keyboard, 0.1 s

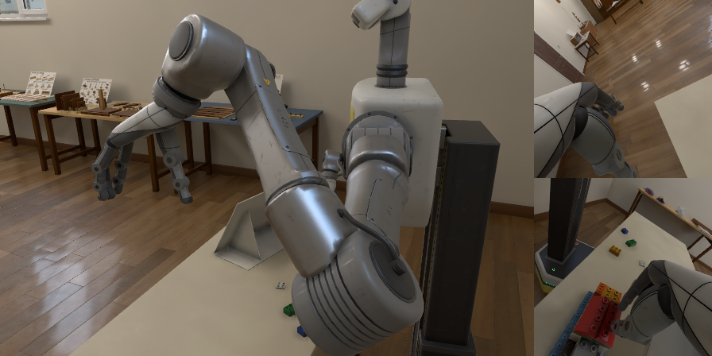R 245 782 1671, 9 100 -5, -43 0 -90, 7, tips 16 34 134, 17 67 135, 7 47 80, -11 44 72. L -182 249 633, 0 100 0, 97 0 -24, 104, tips 9 10 133, 25 -112 135, 6 -113 135, -11 -113 131. Base. Camera 917, -1 34 94, 100 2 0

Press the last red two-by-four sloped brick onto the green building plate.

R> f2
